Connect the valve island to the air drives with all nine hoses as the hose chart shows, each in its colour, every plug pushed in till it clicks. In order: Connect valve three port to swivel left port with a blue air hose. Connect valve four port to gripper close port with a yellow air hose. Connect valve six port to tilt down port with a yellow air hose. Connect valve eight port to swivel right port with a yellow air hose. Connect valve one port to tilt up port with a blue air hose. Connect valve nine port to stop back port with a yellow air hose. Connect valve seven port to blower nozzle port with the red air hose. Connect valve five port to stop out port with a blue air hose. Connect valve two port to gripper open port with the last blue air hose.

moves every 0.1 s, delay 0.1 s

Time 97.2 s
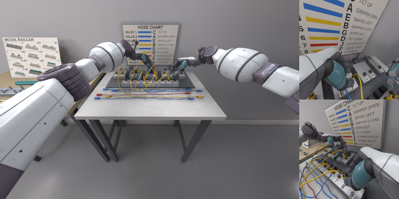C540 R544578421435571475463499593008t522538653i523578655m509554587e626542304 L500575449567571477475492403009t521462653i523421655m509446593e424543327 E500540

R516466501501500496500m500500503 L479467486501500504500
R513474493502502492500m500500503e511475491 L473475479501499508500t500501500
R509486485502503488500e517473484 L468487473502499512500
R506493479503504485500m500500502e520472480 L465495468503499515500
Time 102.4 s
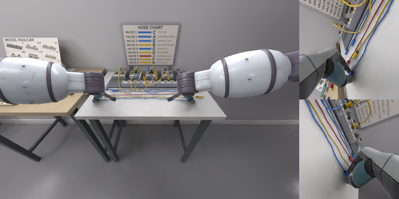C540 R567599370557582503503494600000t521544653i524571655m509554587e631510296 L413598370442581504501505400000t520452653i524424654m509446590e352517283 E500540

Lm500500496
Lm500500496
Lm500500496
R501503497m500501499 L500502497
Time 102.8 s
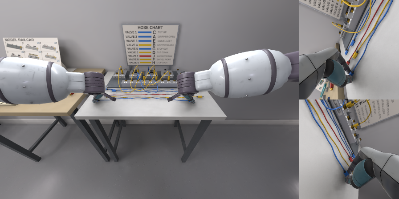C540 R567599370557582503503494600000t520544653i524571655m509554584e631510296 L413598371442581504501506400000t520452653i524425655m509446585e352517283 E500540

R502503490e504498496 L501502490
R505503479e508498491 L504502479e495498495
R509503468499499500500e516504485 L509502468e496499494
R514503462e526518478 L514502462e495500495
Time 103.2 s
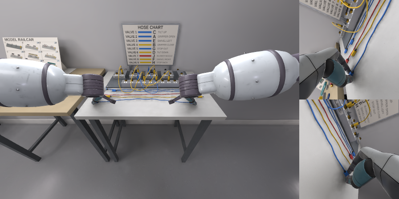C540 R568599362557582504502494600000t520545653i524572655m509555583e635510292 L415598362442582504501506400000t521452653i524425655m509446583e351517280 E500540

R517504460499499500500 L517502459499501500500e498501497
R518504462 L518502462
R515504465 L515502466
R511504474 L511502474e502498503
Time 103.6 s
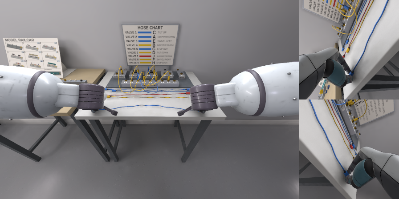C540 R575599346557582505501493600000t520545653i524572655m509555583e646515282 L422598346442582505500506400000t521452653i524425655m509446583e350518280 E500540

R507504484498500499500 L507501484
R505504492t501502500i501496499 L503501492t500498499i500503499
Rt500499500i500499500 Lt499500500i500499500
R501504499499500500500i500501500 Lt500501500
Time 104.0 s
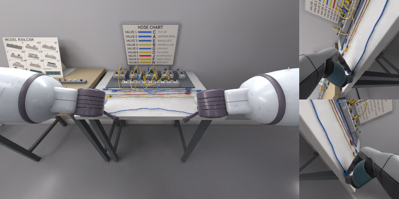C540 R576598341558581505500494600000t520544653i524572655m509555583e648516278 L424597342442582505500506400000t520453653i524424655m509446583e350517280 E500540

Rt500499500 Li500499500
Rt500499500i500501500 Lt501501500i500499500
Rt500498500i500501500 Lt501502500i500498500
Rt500495500i499506500m500500501 Lt500505500i499495500
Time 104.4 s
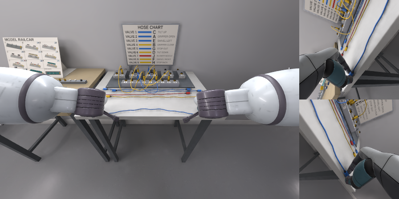C540 R576598341558581505500493600001t520543653i524573655m509555583e648516278 L424597341442582504500506400000t521454653i524423655m509446583e351517280 E500540

Rt501494500i499508499m500499504 Lt500504500i499494500
Ri499509499m500499506 L501501501i499494500
Rt501498500i499508500m500499506
R501502501i499506501m500499504 Li500499500
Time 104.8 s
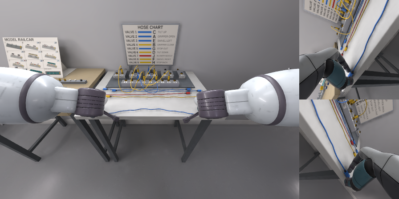C540 R576599341558581505500494600009t521537653i523578654m509554588e648516278 L424597341442582504500505400006t520458653i523417655m509446583e351517280 E500540

Rm500500503
Rm500500503 Li500502500
Rm500501502
Ri500502501
Ri500501501 Li500502500
hold
R500502500501500499500i500500501 L500501499502500501500
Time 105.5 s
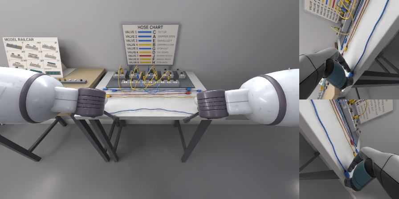C540 R577599341558581505500494600010t521537653i523581655m509554592e648516278 L424597342442582504500505400005t520458653i523418655m509446583e351517280 E500540

R499503499505501497500 L501501498505499503500
R498503498509502494500e489500516 L503501497508499506500t500504500m500500503
R498503497511502492500i500499500 L503502497511498508500i500501500m500499504
R497503496512502491500i500498500 L503503497513498509500t501504500i500502500m500499505
